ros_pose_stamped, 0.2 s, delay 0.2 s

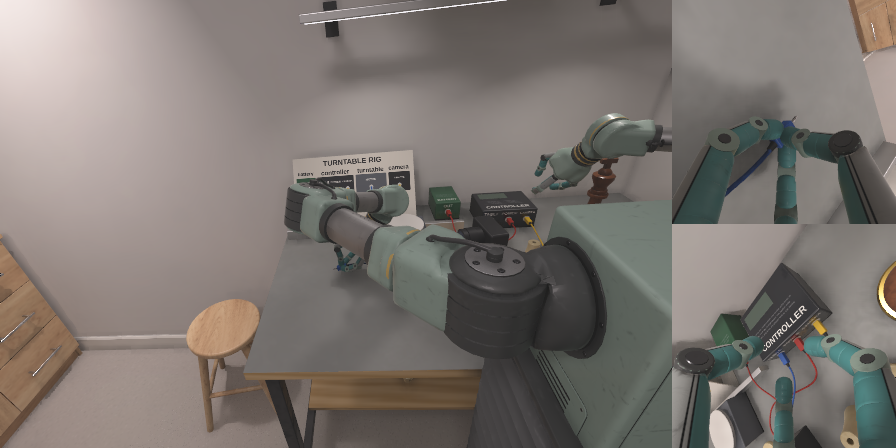R 660 -153 188, 65 15 -75, -73 -16 -67, 44, tips 0 -30 147, 26 15 147, -26 15 147. L 514 427 41, -3 58 -81, -4 81 58, 3, tips 0 5 142, 11 -3 145, -12 -3 145. Base. Camera -232 342 629, 85 11 -51, 6 -99 -10
right_pose: {position: {x: 0.6604, y: -0.1526, z: 0.1882}, orientation: {x: -0.729, y: 0.584, z: -0.223, w: 0.278}}
right_gripper: {position: 0.0444}
right_thumb: {thumb_x: 0.0000, thumb_y: -0.0302, thumb_z: 0.1468}
right_index: {index_x: 0.0261, index_y: 0.0149, index_z: 0.1467}
right_middle: {middle_x: -0.0264, middle_y: 0.0152, middle_z: 0.1465}
left_pose: {position: {x: 0.5145, y: 0.4267, z: 0.0405}, orientation: {x: 0.024, y: -0.952, z: -0.307, w: 0.009}}
left_gripper: {position: 0.0030}
left_thumb: {thumb_x: 0.0000, thumb_y: 0.0049, thumb_z: 0.1419}
left_index: {index_x: 0.0112, index_y: -0.0028, index_z: 0.1449}
left_middle: {middle_x: -0.0116, middle_y: -0.0033, middle_z: 0.1446}
base: {forward: 0.0000, left: 0.0000, turn_left: 0.000}

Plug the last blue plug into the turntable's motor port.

right_pose: {position: {x: 0.6602, y: -0.1530, z: 0.1883}, orientation: {x: -0.729, y: 0.584, z: -0.223, w: 0.279}}
right_gripper: {position: 0.0446}
right_thumb: {thumb_x: 0.0000, thumb_y: -0.0303, thumb_z: 0.1468}
right_index: {index_x: 0.0262, index_y: 0.0149, index_z: 0.1466}
right_middle: {middle_x: -0.0265, middle_y: 0.0151, middle_z: 0.1464}
left_pose: {position: {x: 0.5137, y: 0.4258, z: 0.0518}, orientation: {x: 0.024, y: -0.951, z: -0.307, w: 0.009}}
left_gripper: {position: 0.0110}
left_thumb: {thumb_x: 0.0000, thumb_y: -0.0053, thumb_z: 0.1358}
left_index: {index_x: -0.0174, index_y: 0.0066, index_z: 0.1244}
left_middle: {middle_x: 0.0164, middle_y: 0.0061, middle_z: 0.1246}
